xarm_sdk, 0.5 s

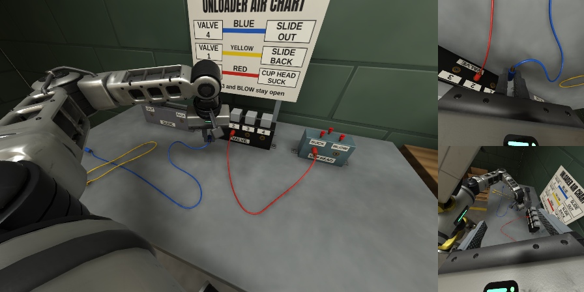R 335 -103 483, -7 89 -45, 87 28 41, 110. L 421 308 91, 24 20 -95, -63 78 0, 13. Base. Head 35 39. Camera 110 49 387, 63 45 -63, 58 -82 0
right.set_servo_cartesian([335.4, -103.4, 482.5, 137.7, -52.0, 143.4])
right.set_gripper_position(850)
left.set_servo_cartesian([421.4, 307.6, 91.0, 179.9, 18.3, -141.2])
left.set_gripper_position(102)
base.move(0.0, 0.0, 0.0)
head.move(35.3, 39.3)

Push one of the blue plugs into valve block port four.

left.set_servo_cartesian([487.4, 184.1, 87.0, 180.1, 18.2, -160.1])
left.set_gripper_position(1)
base.move(0.1, 0.0, 0.0)
